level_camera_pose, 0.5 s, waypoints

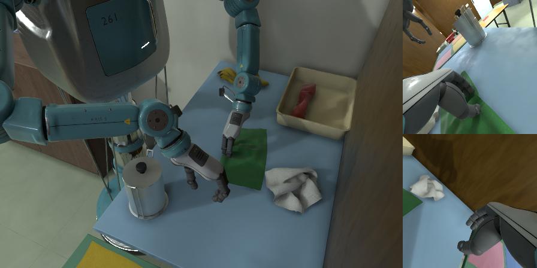R 9 589 424, 0 100 0, 91 0 -42, 41, tips 15 19 124, 21 75 125, 4 75 125. L 94 767 721, -1 100 -4, 35 4 94, 31, tips 15 -25 124, 21 -70 125, 4 -72 125. Base. Camera 1582, 0 70 72, 100 0 0
R502647356500600500591500458041t500500500i500500500m500500500 L523692430499600496535504594031t500500500i500500500m500500500 B500500500

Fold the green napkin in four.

R503647356500600500591500458041t500501500i500499500m500499500 L523693429499600496535504594000t502473492i499519495m500511497
